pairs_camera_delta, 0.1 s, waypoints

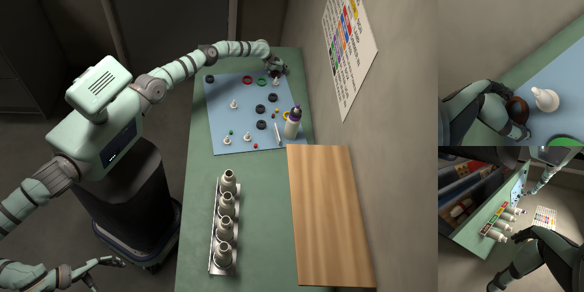R -309 387 1013, 76 60 24, 44 -75 50, 81, tips 13 -10 103, 18 89 104, 3 90 105. L 291 -367 1790, 0 55 83, -95 26 -18, 66, tips 12 0 104, 20 -79 105, 5 -79 105. Base. Camera 1306, 0 -55 -83

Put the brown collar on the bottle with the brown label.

R: position x=+0 y=+0 z=+0 rotation rx=-0.5 ry=+0.3 rz=-0.3 thumb thumb_x=+0 thumb_y=+0 thumb_z=+0 index index_x=+0 index_y=+0 index_z=+0 middle middle_x=+0 middle_y=+0 middle_z=+0 | L: position x=+0 y=+1 z=+0 rotation rx=-0.2 ry=-0.2 rz=+0.1 grip=+1 index index_x=+0 index_y=+0 index_z=+0 middle middle_x=+0 middle_y=+1 middle_z=+0 | base forward=+0 left=+0 turn_left=-0.1
